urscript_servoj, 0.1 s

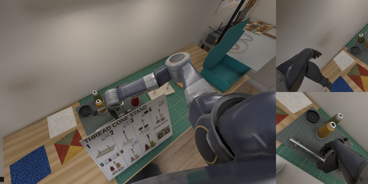R joints 17 72 -114 85 54 -59 72, 431 -15 68, -33 -8 -94, 92 20 -34, 29, tips 15 25 124, 24 69 125, 6 69 125, -10 40 66, -21 39 59. L joints 80 69 -55 109 68 -92 14, 443 380 370, 0 0 -100, -100 0 0, 96, tips 15 12 123, 21 -106 124, 4 -106 125, -13 -107 122, -28 -104 102. Torso joints 747. Base. Head -23 54. Camera 101 -27 738, 54 -23 -81, -39 -92 0
servoj([0.2927, 1.2573, -1.9972, 1.4913, 0.9483, -1.0300, 1.2616]) # right
rq_move(179) # right
set_thumb([0.015, 0.025, 0.124]) # right
set_index([0.024, 0.069, 0.125]) # right
set_middle([0.006, 0.069, 0.125]) # right
set_ring([-0.010, 0.040, 0.066]) # right
set_little([-0.021, 0.039, 0.059]) # right
servoj([1.4000, 1.2114, -0.9676, 1.8997, 1.1783, -1.6130, 0.2477]) # left
rq_move(0) # left
set_thumb([0.015, 0.012, 0.123]) # left
set_index([0.021, -0.106, 0.124]) # left
set_middle([0.004, -0.106, 0.125]) # left
set_ring([-0.013, -0.107, 0.122]) # left
set_little([-0.028, -0.104, 0.102]) # left
set_torso([0.747])
set_base([0.000, 0.000, 0.0000])
set_head([-0.3990, 0.9482])

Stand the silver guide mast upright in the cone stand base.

servoj([0.2844, 1.2182, -2.0106, 1.4452, 0.9222, -1.0014, 1.2538]) # right
rq_move(178) # right
set_index([0.023, 0.069, 0.125]) # right
set_ring([-0.010, 0.041, 0.066]) # right
set_base([0.000, 0.000, -0.0001])
set_head([-0.3964, 0.9468])
